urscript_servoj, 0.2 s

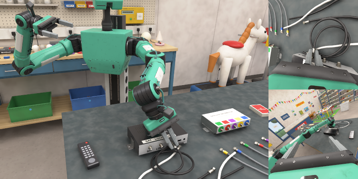R joints 73 26 -32 101 -73 66 1, 564 -12 378, 4 98 -19, 95 -10 -31, 110. L joints 91 26 -95 25 64 -86 32, 820 543 39, 4 51 -86, 53 -74 -41, 10. Torso joints 511. Camera 1405 548 492, -89 -23 -40, -25 97 1
servoj([1.2825, 0.4547, -0.5618, 1.7680, -1.2718, 1.1514, 0.0250]) # right
rq_move(0) # right
servoj([1.5916, 0.4601, -1.6515, 0.4411, 1.1125, -1.5080, 0.5516]) # left
rq_move(231) # left
set_torso([0.511])

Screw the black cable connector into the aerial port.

servoj([1.2836, 0.4537, -0.5633, 1.7694, -1.2737, 1.1504, 0.0271]) # right
servoj([1.5926, 0.5377, -1.5869, 0.5346, 1.1633, -1.4842, 0.5825]) # left
rq_move(237) # left
